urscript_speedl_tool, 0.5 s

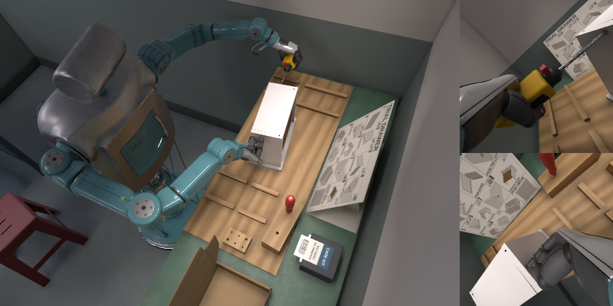R 13 951 625, 48 23 85, 20 91 -36, 0, tips 21 44 80, 19 39 121, 6 44 74. L 170 985 1019, 29 95 -13, -91 32 28, 0, tips 20 -42 120, 24 -50 114, 6 -39 101. Base. Camera 1172, -9 85 52, 99 11 0

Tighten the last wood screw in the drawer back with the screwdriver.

speedl(in_tool([0.013, 0.007, -0.005, -0.11, -0.10, -0.04]), a=5) # right
rq_move(255) # right
set_thumb([0.000, 0.000, 0.000]) # right
set_index([-0.004, 0.017, 0.008]) # right
set_middle([0.000, 0.000, 0.000]) # right
speedl(in_tool([-0.005, 0.008, -0.002, -0.01, -0.03, -0.07]), a=5) # left
rq_move(255) # left
set_thumb([0.000, 0.000, 0.000]) # left
set_index([0.000, 0.000, 0.000]) # left
set_middle([0.000, 0.000, 0.000]) # left
set_base([0.000, 0.000, 0.000])
